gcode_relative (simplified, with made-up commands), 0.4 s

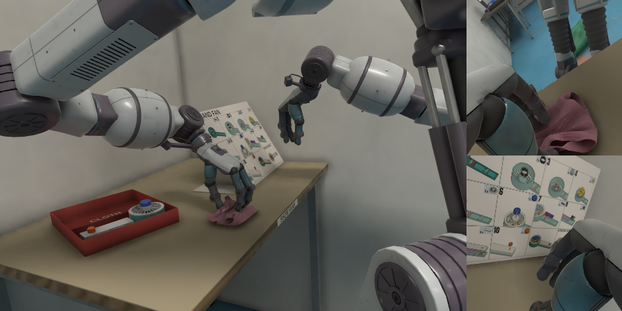R 614 -36 160, 1 0 -100, 99 17 1, 32, tips 22 32 153, 30 84 155, 6 84 154. L 447 221 35, -3 -5 -100, 64 76 -6, 40, tips 21 -28 153, 30 -87 154, 6 -89 154. Base. Camera -432 378 358, 96 -20 -21, -22 -97 -8

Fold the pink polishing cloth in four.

T2 G91 G1 X-3.4 Y-4.5 Z-0.6 A1.1 B-1.3 C0.0 S13.2
T2 M100 (thumb) 0.8 -12.6 -2.8
T2 M100 (index) 0.0 9.2 -2.0
T2 M100 (middle) 0.0 6.5 -1.0
